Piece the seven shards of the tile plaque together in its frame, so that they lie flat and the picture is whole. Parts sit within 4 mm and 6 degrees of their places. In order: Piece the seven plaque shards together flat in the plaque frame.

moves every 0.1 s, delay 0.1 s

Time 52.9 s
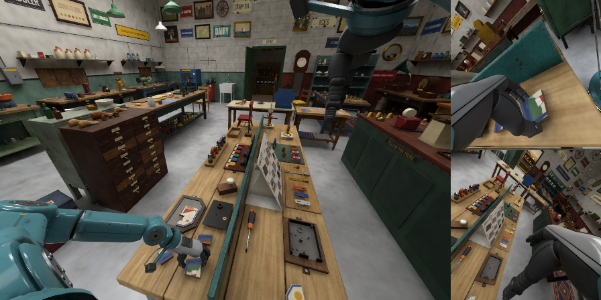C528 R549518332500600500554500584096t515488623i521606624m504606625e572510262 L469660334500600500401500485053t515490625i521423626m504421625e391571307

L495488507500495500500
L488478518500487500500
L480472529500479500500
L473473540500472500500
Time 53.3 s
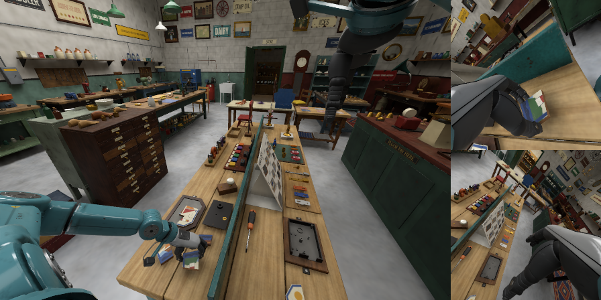C528 R549518332500600500554500584096t515488623i521606624m504606625e572510262 L465654339500600501404500473053t515490625i521423626m504421625e389566308

L469480547499468500500
L467490550499466500500
L467496549500466500500
L467499549501466500500
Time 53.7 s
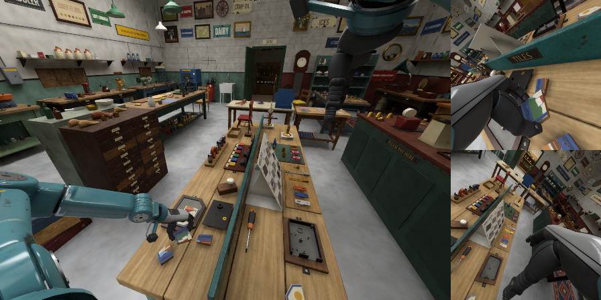C528 R549518332500600500554500584096t515488623i521606624m504606625e572510262 L450647360500600500430499429053t515490625i521423626m504421625e387555309

L468503549501466500500
L469509548500467500500
L474513540500472500500
L483515525500481500500
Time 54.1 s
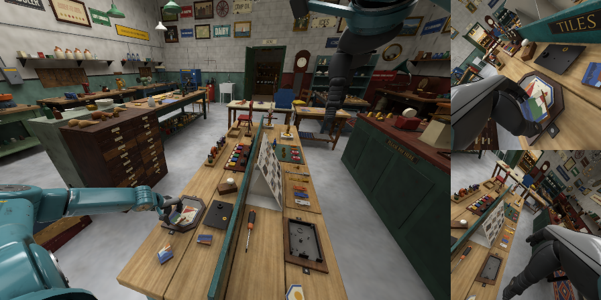C528 R549518332500600500554500584096t515488623i521606624m504606625e572510262 L437649380500600500468500405053t515490625i521423626m504421625e389566308

L491513512500490500500
L497507504
hold
hold
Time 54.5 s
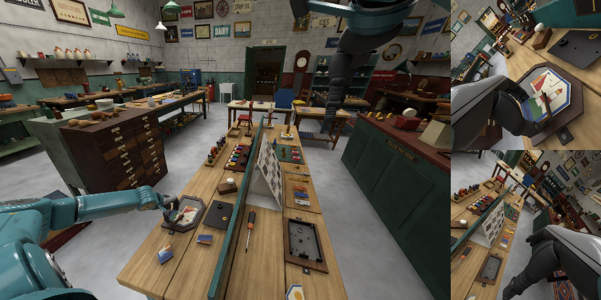C528 R549518332500600500554500584096t515488623i521606624m504606625e572510262 L435653383500600500477500403053t515490625i521423626m504421625e391571307

L501500500
hold
hold
Lt499486498i500510498m501504499
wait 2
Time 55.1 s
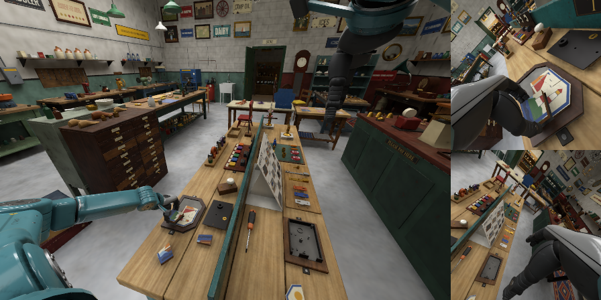C528 R549518332500600500554500584096t515488623i521606624m504606625e572510262 L435653383500600500477500403053t515491624i521424626m504421625e391571307

L500500500
L500501501500501500500t502485499
L500503502
L500504501500501500500
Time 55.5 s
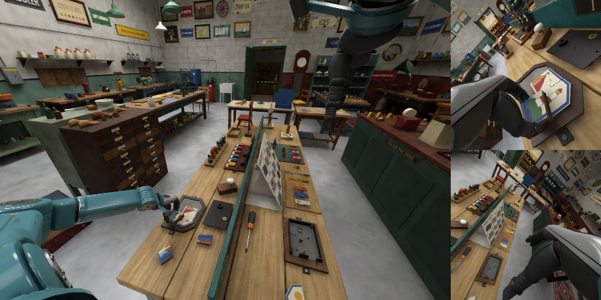C528 R549518332500600500554500584096t515488623i521606624m504606625e572510262 L435653383500600500476500403053t514491624i521424625m505421625e391571307

L500505500
L500505500
L500506500
L500506500
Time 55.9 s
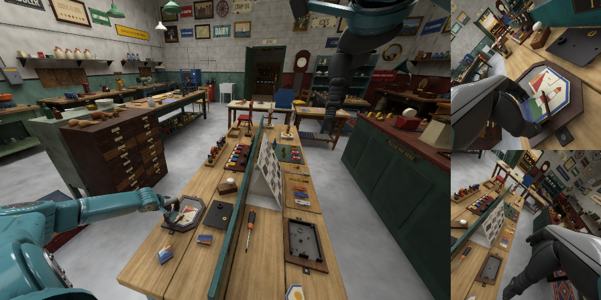C528 R549518332500600500554500584096t515488623i521606624m504606625e572510262 L435656383500600500475500403053t514491624i521424625m505421625e392573307

L500505500
L500504500
hold
L499501500
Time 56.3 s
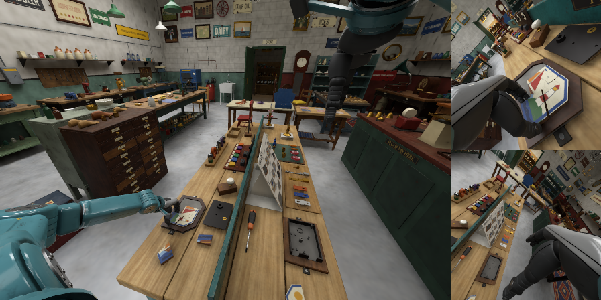C528 R549518332500600500554500584096t515488623i521606624m504606625e572510262 L435658383500600500475500403053t515491624i521424625m505421625e393575307

hold
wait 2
Le500497502
Le500491506
L501499500e500488508
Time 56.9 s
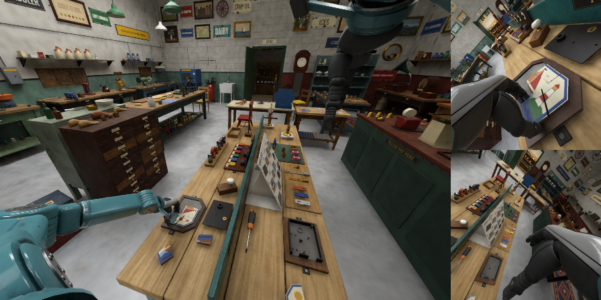C528 R549518332500600500554500584096t515488623i521606624m504606625e572510262 L435658383500600500475500403053t515491624i521424625m505421625e393575307

Le501487509
Le501488508
Le502489508
Le502491507
